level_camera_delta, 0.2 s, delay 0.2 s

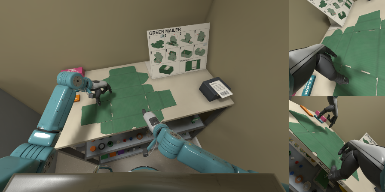R 14 572 244, -11 95 28, -35 -30 89, 29, tips 16 16 107, 16 77 107, 6 44 74. L -214 545 381, 5 99 -13, -42 -10 -90, 57, tips 15 3 124, 15 -95 126, 6 -43 74. Base. Head 0 54. Camera 623, 0 81 58, 100 0 0

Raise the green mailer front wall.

R489504482505498501501t500500500i500500500m500500500 L542509523502533494499t501500499i500499500m500500500 B500500500
